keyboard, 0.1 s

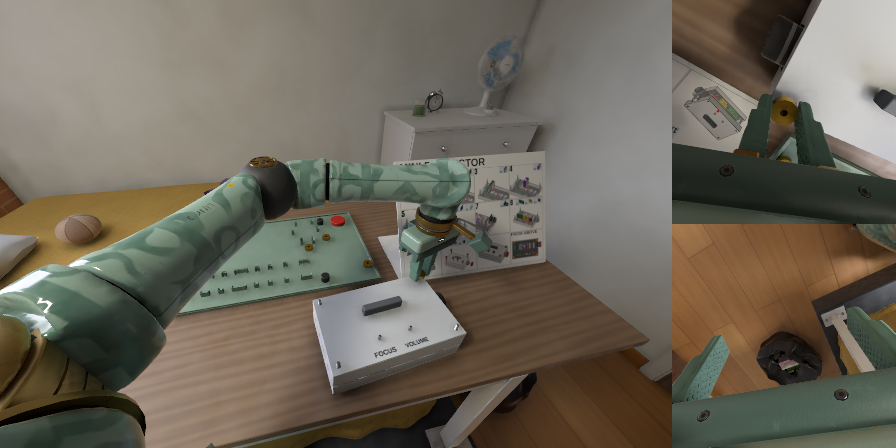R 527 303 -109, 0 100 0, -100 0 3, 110. L 182 392 373, 0 100 0, -86 0 -51, 22. Base. Head 36 35. Camera 1283, 0 58 82, 100 0 0

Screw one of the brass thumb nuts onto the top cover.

L> x22
